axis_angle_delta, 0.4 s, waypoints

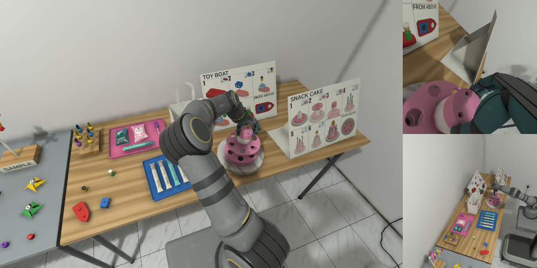R 472 -224 166, 0 2 -100, -16 -99 -2, 51, tips 10 6 104, 18 70 105, 3 69 105. Base. Camera 13 134 774, 63 -22 -75, -33 -94 0

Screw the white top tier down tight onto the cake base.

position: 0.4 0.1 0.1; rotation: -0.02 0.01 -1.00 57.7; gripper: 3.6; thumb: 0.8 2.5 -0.3; index: -0.2 -1.5 -0.2; middle: 0.0 -0.6 -0.1
base: 0.0 0.0 0.0
